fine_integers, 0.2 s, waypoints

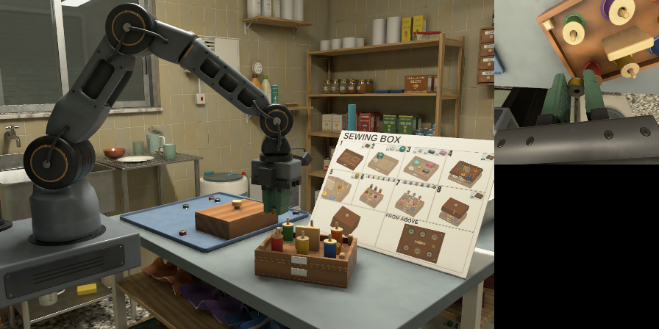R 402 -306 132, 0 0 -100, 25 -97 -1, 20. Base. Camera -229 -947 381, 64 75 -17, 76 -65 -2
40182,-30597,13197,-31113,-3969,48,1965,0,0,0

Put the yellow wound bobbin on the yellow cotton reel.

40135,-36014,12889,-31236,-3570,-22,1590,15,-1,0
